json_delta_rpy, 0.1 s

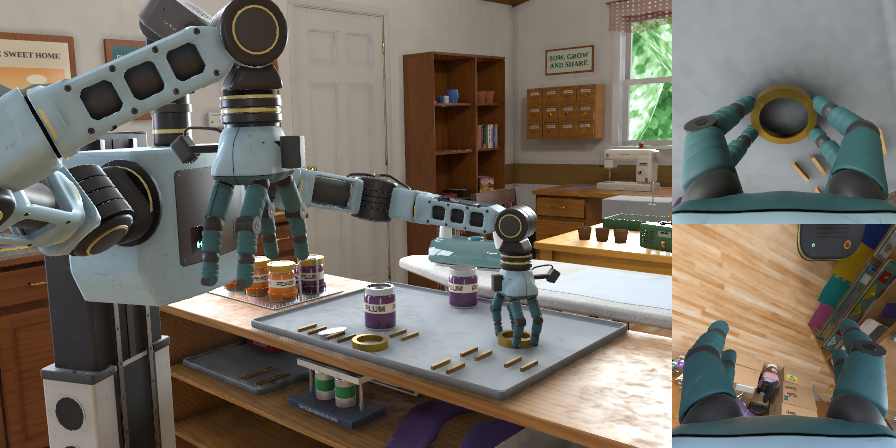R 368 -331 315, 0 0 -100, 0 100 0, 112, tips 19 -66 131, 19 66 131, -19 66 131, -19 -66 131. L 542 402 26, 0 0 -100, 54 -84 0, 57, tips 19 36 131, 19 -37 131, -19 -36 131, -19 37 131. Base. Camera 686 -939 445, -35 92 -14, 94 35 -4

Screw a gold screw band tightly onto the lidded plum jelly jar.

{"left": {"position": {"x": 0.0, "y": 0.0, "z": 11.0}, "rotation": {"roll": 0.0, "pitch": 0.1, "yaw": 0.5}, "grip": 0.36}}
